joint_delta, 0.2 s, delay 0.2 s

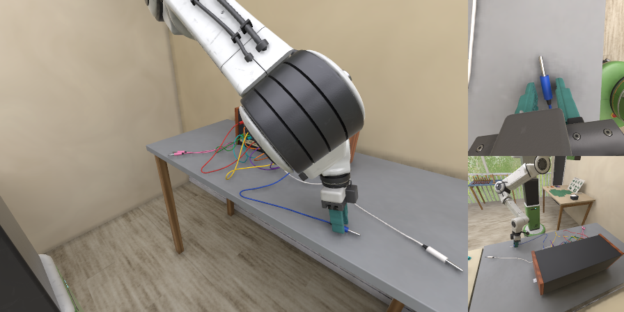R joints 114 67 -138 116 28 -71 118, 526 -328 859, 1 -26 -97, -100 -5 0, 30. Torso joints 600. Base. Camera 18 -404 1289, 67 59 -45, 65 -76 -3

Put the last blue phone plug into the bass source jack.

R500497499495498503499470 B500500500
